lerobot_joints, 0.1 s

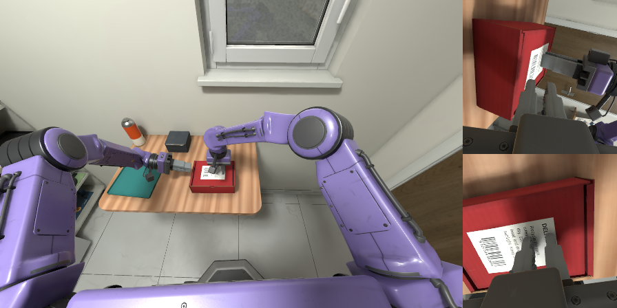R joints 114 -10 38 71 -22 -62 71, 527 32 79, 0 0 -100, -5 -100 0, 17. L joints 108 21 3 76 -150 93 95, 531 172 106, -3 -95 -31, -1 -31 95, 13. Torso joints 723. Base. Camera 126 -3 676, 64 -3 -77, -4 -100 0
{"right_j1.pos": 113.6, "right_j2.pos": -10.2, "right_j3.pos": 37.5, "right_j4.pos": 71.2, "right_j5.pos": -22.3, "right_j6.pos": -61.7, "right_j7.pos": 70.9, "right_grip.pos": 18, "left_j1.pos": 108.5, "left_j2.pos": 20.5, "left_j3.pos": 2.9, "left_j4.pos": 76.3, "left_j5.pos": -149.9, "left_j6.pos": 93.1, "left_j7.pos": 95.2, "left_grip.pos": 14, "t1.pos": 723.0, "forward.pos": 0.0, "left.pos": 0.0, "turn_left.pos": 0.0}

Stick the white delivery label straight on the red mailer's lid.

{"right_j1.pos": 113.6, "right_j2.pos": -12.7, "right_j3.pos": 39.0, "right_j4.pos": 67.7, "right_j5.pos": -19.9, "right_j6.pos": -65.5, "right_j7.pos": 72.4, "right_grip.pos": 18, "left_j1.pos": 110.6, "left_j2.pos": 21.6, "left_j3.pos": -4.6, "left_j4.pos": 73.3, "left_j5.pos": -154.3, "left_j6.pos": 104.5, "left_j7.pos": 90.8, "left_grip.pos": 14, "t1.pos": 722.6, "forward.pos": -0.1, "left.pos": 0.0, "turn_left.pos": 0.0}
